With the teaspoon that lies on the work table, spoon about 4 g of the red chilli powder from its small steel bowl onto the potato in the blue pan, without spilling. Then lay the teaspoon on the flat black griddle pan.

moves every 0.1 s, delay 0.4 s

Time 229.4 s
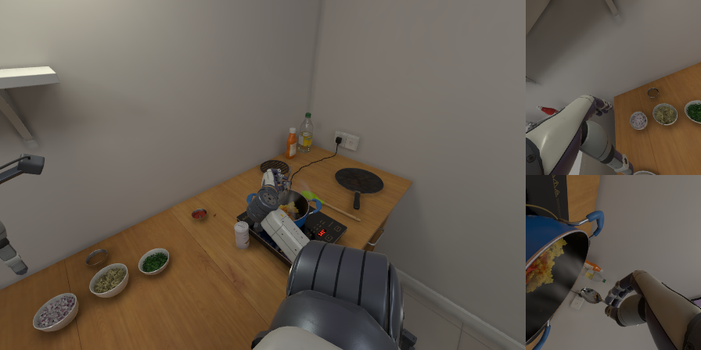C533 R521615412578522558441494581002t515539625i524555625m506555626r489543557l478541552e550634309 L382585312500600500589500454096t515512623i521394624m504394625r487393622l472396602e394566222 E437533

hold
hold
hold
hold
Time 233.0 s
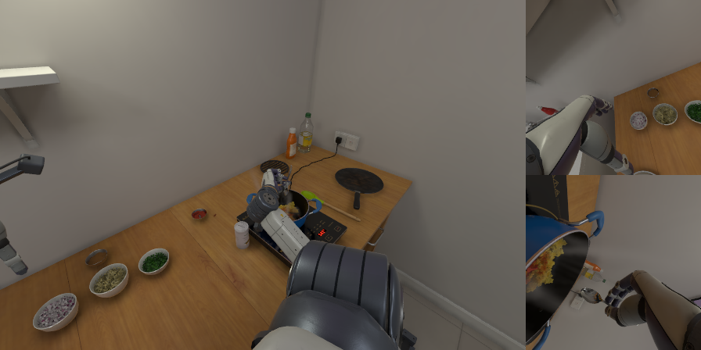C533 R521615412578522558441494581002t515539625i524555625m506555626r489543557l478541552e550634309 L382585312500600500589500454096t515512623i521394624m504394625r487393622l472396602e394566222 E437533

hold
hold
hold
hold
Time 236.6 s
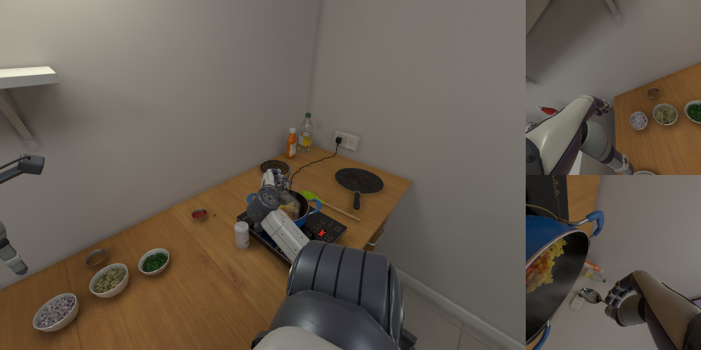C533 R521615412578522558441494581002t515539625i524555625m506555626r489543557l478541552e550634309 L382585312500600500589500454096t515512623i521394624m504394625r487393622l472396602e394566222 E437533

hold
hold
hold
hold
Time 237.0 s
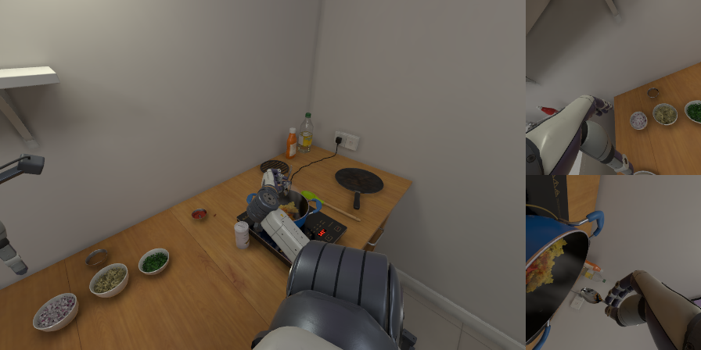C533 R521615412578522558441494581002t515539625i524555625m506555626r489543557l478541552e550634309 L382585312500600500589500454096t515512623i521394624m504394625r487393622l472396602e394566222 E437533

hold
R491498502499499501500
R481496505497497503500
R469495508496496505500
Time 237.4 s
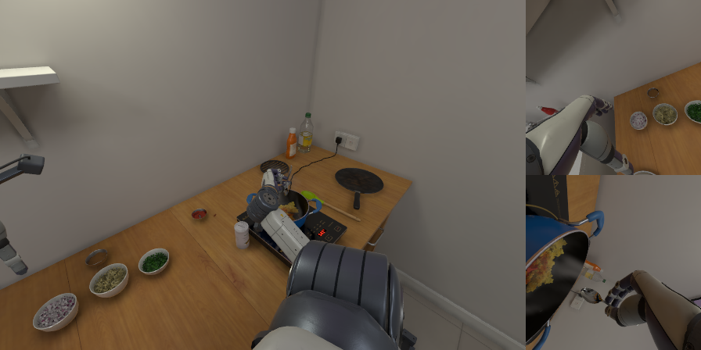C533 R521615412578522558441494581002t515539625i524555625m506555626r489543557l478541552e550634309 L382585312500600500589500454096t515512623i521394624m504394625r487393622l472396602e394566222 E437533

R460494510495496507500
R454492512494495508500
R453493513493495508500
R452497513493494508500
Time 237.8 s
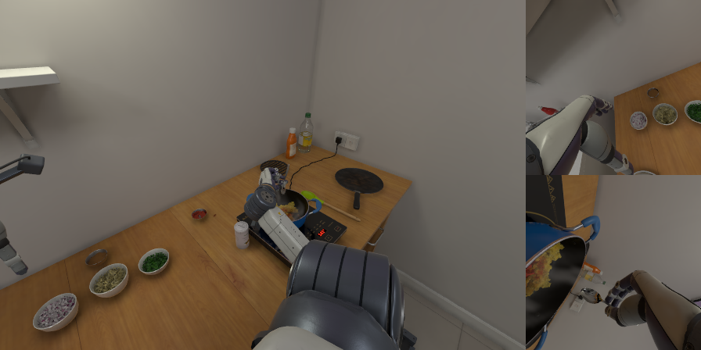C533 R516614413576526560439495579002t515539625i524555625m506555626r489543557l478541552e545634314 L382585312500600500589500454096t515512623i521394624m504394625r487393622l472396602e394566222 E437533

R452501513493494508500
R452508513494495508500
R453514513494495508500
R454521512494495508500
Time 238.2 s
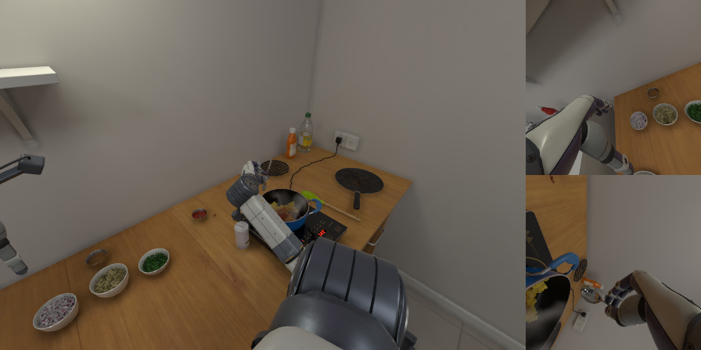C533 R497612418568540561435495576002t515539625i524555625m506555626r489543557l478541552e530632324 L382585312500600500589500454096t515512623i521394624m504394625r487393622l472396602e394566222 E437533

R456523512494495508500
R456525512494495508500
R457525512495494508500
R457527511495494507500
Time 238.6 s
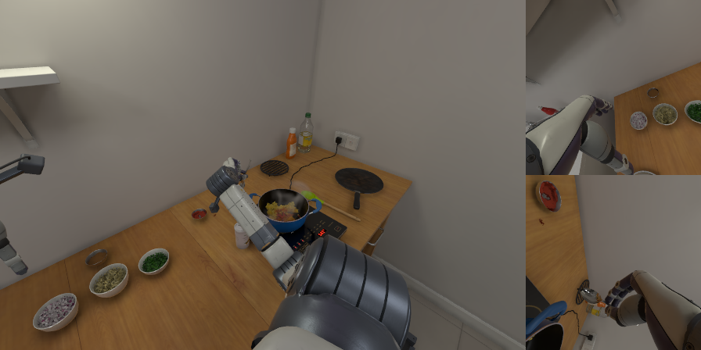C533 R476617424559552562430494571002t515539625i524555625m506555626r489543557l478541552e516629329 L382585312500600500589500454096t515512623i521394624m504394625r487393622l472396602e394566222 E437533

R459529511495495507500
R463532510495496507500
R469536509496496506500
R476539507497496505500
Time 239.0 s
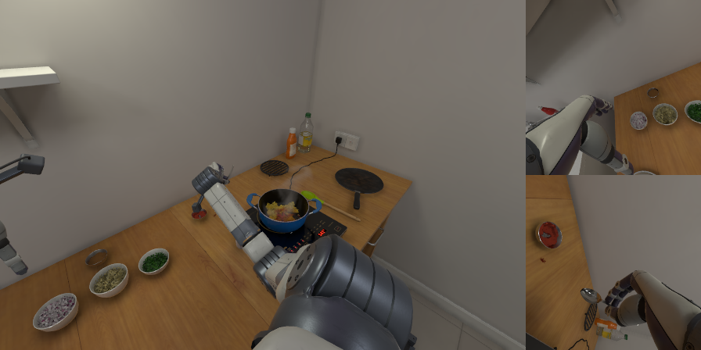C533 R457628429548563561426492567002t515539625i524555625m506555626r489543557l478541552e504626330 L382585312500600500589500454096t515512623i521394624m504394625r487393622l472396602e394566222 E437533

R483539505497497504500
R490534503
R495528501499499502500
R498522499
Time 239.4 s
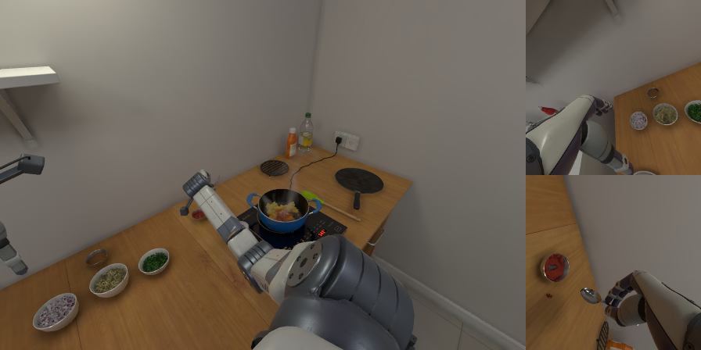C533 R442642434539571559423490563002t515539625i524555625m506555626r489543557l478541552e496623331 L382585312500600500589500454096t515512623i521394624m504394625r487393622l472396602e395566222 E437533

R500516499499500502500
R501512498498500503500
R501508498496500504500
R501507498493500506500
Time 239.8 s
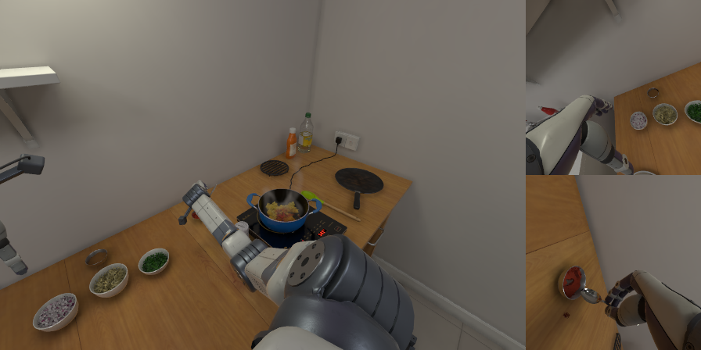C533 R438655435535574557422489562002t515539625i524555625m506555626r489543557l478541552e494623331 L382585312500600500589500454096t515512623i521394624m504394625r487393622l472396602e394566222 E437533

R502506499491500508500
R503507500489500510500
R503507501487500512500
R501507501487500512500
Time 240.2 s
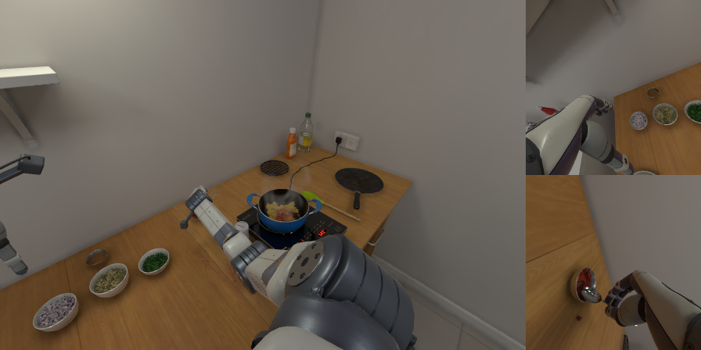C533 R438660434532578554423488562002t515539625i524555625m506555626r489543557l478541552e494623331 L382585312500600500589500454096t515512623i521394624m504394625r487393622l472396602e394566222 E437533

R501506501487500511500
R499505501490500509500
R498503500492500507500
R498502499493500506500
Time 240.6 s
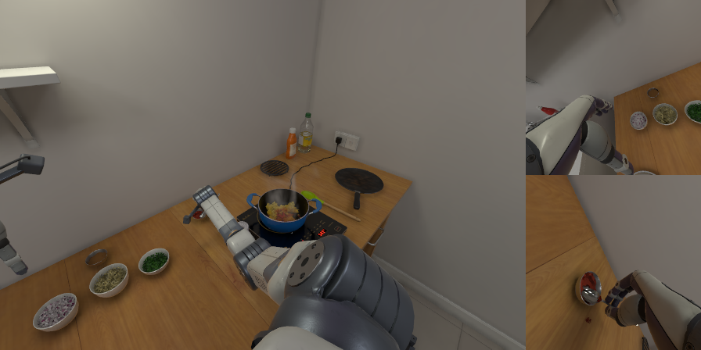C533 R438664433519590540425487565002t515539625i524555625m506555626r489543557l478541552e496621333 L382585312500600500589500454096t515512623i521394624m504394625r487393622l472396602e394566222 E437533

R499501501493500507500
R501501502492500508500
R502500503490500509500
R502498503491500508500
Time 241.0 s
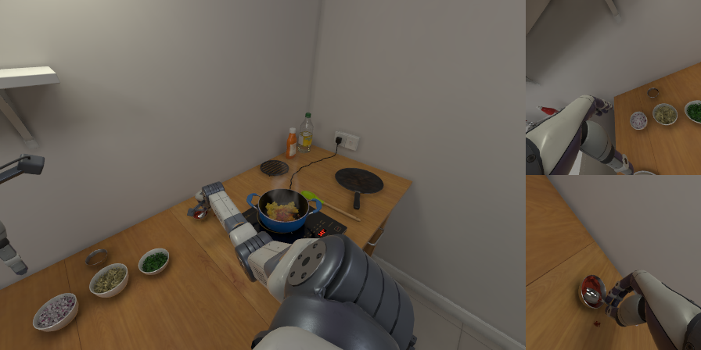C533 R437666433507596527426487566002t515539625i524555625m506555626r489543557l478541552e496619336 L382585312500600500589500454096t515512623i521394624m504394625r487393622l472396602e394566222 E437533

R502496504493500507500
R502494504495500505500
R501491505496500504500
R500489505497500502500
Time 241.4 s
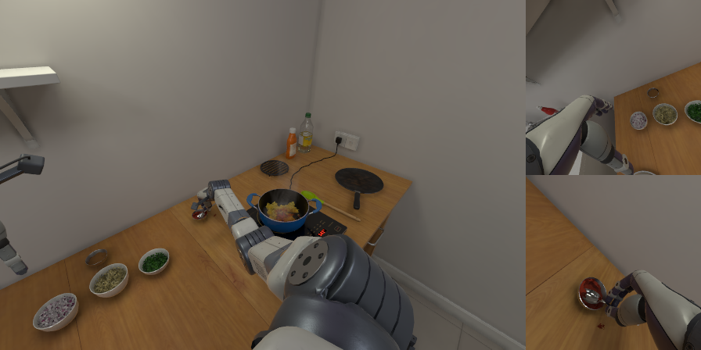C533 R437666433496599515428487568002t515539625i524555625m506555626r489543557l478541552e496615340 L382585312500600500589500454096t515512623i521394624m504394625r487393622l472396602e394566222 E437533

R499489505498500501500
R499492503
hold
R500500500
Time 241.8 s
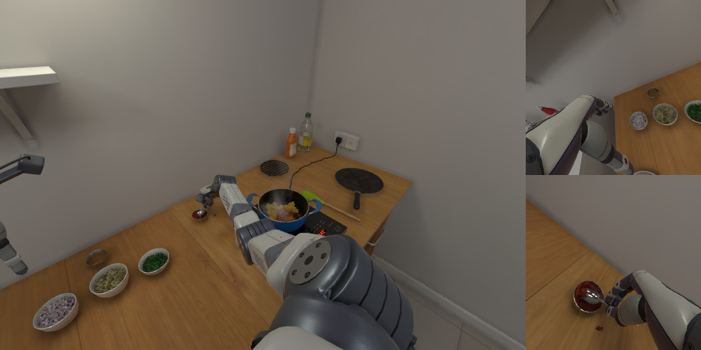C533 R437663435488599508429487569002t515539625i524555625m506555626r489543557l478541552e496611343 L382585312500600500589500454096t515512623i521394624m504394625r487393622l472396602e394566222 E437533

hold
hold
hold
hold
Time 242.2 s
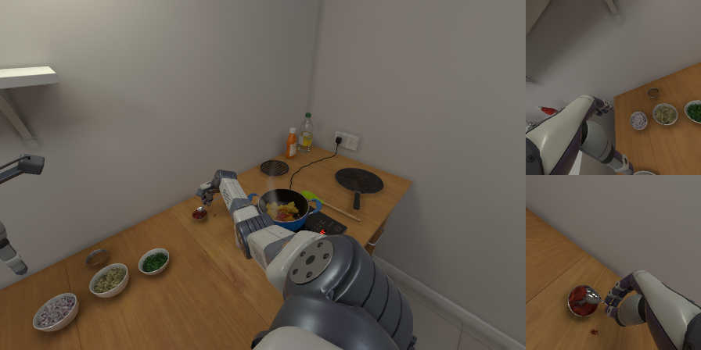C533 R437661436488599506429487569002t515539625i524555625m506555626r489543557l478541552e495610344 L382585312500600500589500454096t515512623i521394624m504394625r487393622l472396602e394566222 E437533

hold
hold
hold
hold
